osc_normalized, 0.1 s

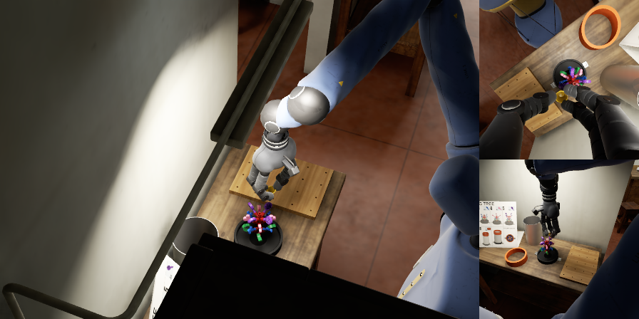R 555 -2 189, -1 0 -100, 49 87 -1, 10, tips 0 -16 176, 15 17 177, -15 15 177. Camera 110 1013 1655, 30 -56 -78, -87 -49 2

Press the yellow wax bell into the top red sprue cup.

[0.020, 0.063, -0.023, 0.000, 0.000, 0.000, 1.00, 0.000, 0.000, 0.000, 0.000, 0.000, 0.000, 0.000, 0.000, 0.000]
